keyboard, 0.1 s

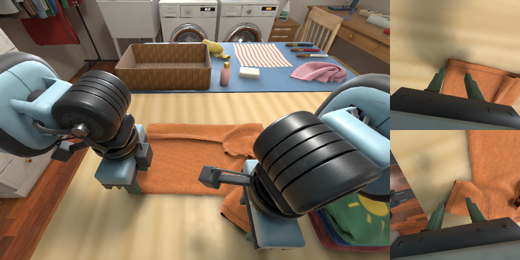R 104 336 76, 1 100 0, 2 0 100, 50. L -126 340 158, 0 100 -1, 2 1 100, 46. Base. Camera 1173, 0 74 67, 100 0 0

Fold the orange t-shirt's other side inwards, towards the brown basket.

R> f2 L> f2 s1
